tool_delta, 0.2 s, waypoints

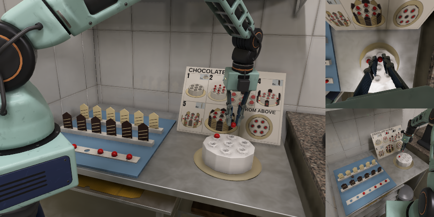R 255 314 789, 1 99 15, 100 -1 -4, 19. Base. Camera 1251, 1 33 94, 100 -2 0

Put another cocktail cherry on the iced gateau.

R498500520500500500499 B500500500
